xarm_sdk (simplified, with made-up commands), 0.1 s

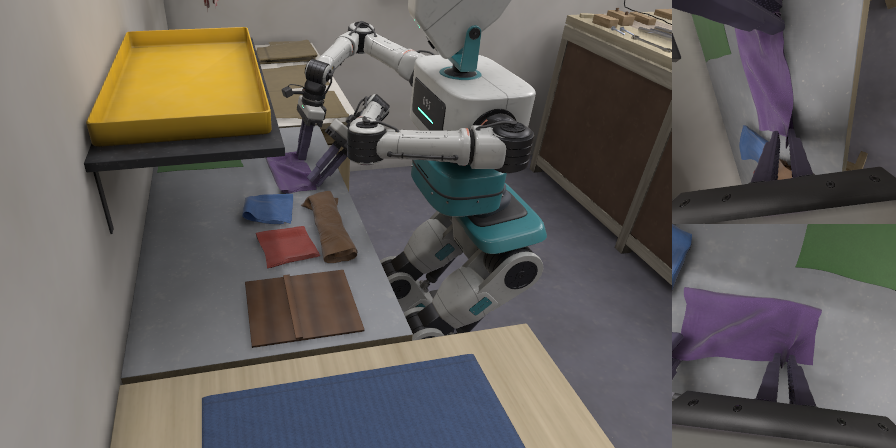R 422 -282 16, 21 2 -98, 7 -100 0, 14. L 414 -104 25, 70 17 -69, -70 -5 -72, 16. Base. Camera 657 1172 756, -19 -80 -56, -97 22 1
right.set_servo_cartesian([421.9, -282.1, 16.3, -179.7, -12.2, 3.9])
right.set_gripper_position(92)
left.set_servo_cartesian([413.7, -103.8, 25.2, -134.0, 4.9, -80.9])
left.set_gripper_position(104)
base.move(0.0, 0.0, 0.0)

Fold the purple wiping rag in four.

right.set_servo_cartesian([422.3, -284.6, 15.3, -179.8, -12.2, 3.9])
right.set_gripper_position(126)
left.set_servo_cartesian([409.0, -103.7, 26.4, -134.8, 4.3, -81.5])
